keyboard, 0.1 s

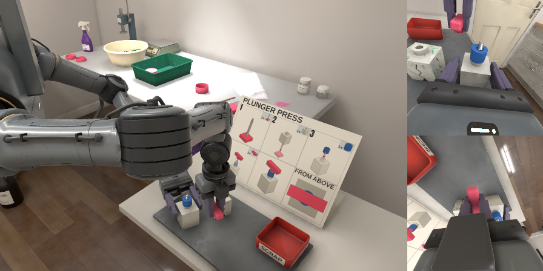R 32 628 607, 0 100 0, -91 0 -42, 21. L -47 680 659, 41 26 -88, -91 0 -42, 67. Base. Camera 741, 0 54 84, 100 0 0

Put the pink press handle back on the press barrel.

R> a13 r11 w8 x21 L> f3
